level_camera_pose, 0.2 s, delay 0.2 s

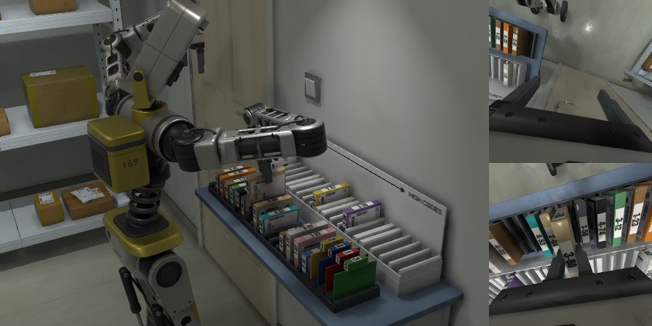R 41 778 1598, 13 99 7, -45 0 89, 21. L -203 545 2041, 0 100 0, -56 0 83, 110. Base. Camera 941, -1 41 91, 100 3 0
R510695649513599507455500589021 L449636760500600500444500583110 B500500500

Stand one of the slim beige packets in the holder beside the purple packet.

R510683649513599506455500589000
